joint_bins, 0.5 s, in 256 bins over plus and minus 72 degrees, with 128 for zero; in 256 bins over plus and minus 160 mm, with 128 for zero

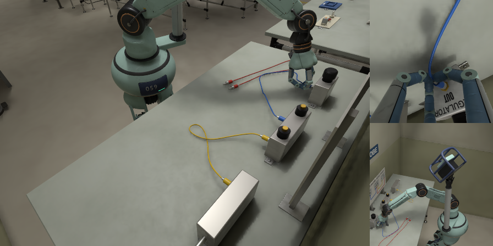R joints -49 51 69 -29 41 27, 480 497 884, 35 7 -93, 71 63 32, 0, tips 0 0 133, 12 6 128, -9 0 134. Torso joints 269. Camera 941 -205 1430, -66 26 -71, 42 90 -6

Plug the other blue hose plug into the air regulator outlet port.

129 130 123 130 130 125 25 128 130 126 127 127 126 130 128 125 128
